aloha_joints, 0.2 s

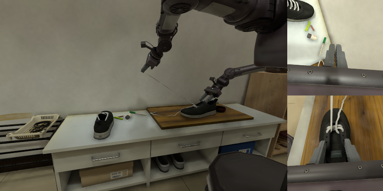R joints 55 29 -81 73 -46 19 -151, 489 31 529, -8 77 -64, 99 10 0, 41. L joints 81 103 -87 124 -47 -35 -6, 475 497 752, 66 34 -67, 75 -36 56, 3. Torso joints 472. Base. Camera -331 704 808, 94 -25 -25, -25 -97 2
[1.414, 1.805, -1.515, 2.159, -0.815, -0.603, -0.110, 0.02, 0.956, 0.503, -1.420, 1.266, -0.799, 0.324, -2.632, 0.37, 0.472, 0.000, 0.000, 0.000]

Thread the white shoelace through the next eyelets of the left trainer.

[1.414, 1.805, -1.513, 2.155, -0.816, -0.603, -0.112, 0.05, 0.957, 0.504, -1.423, 1.265, -0.800, 0.318, -2.634, 0.36, 0.472, 0.000, 0.000, 0.000]
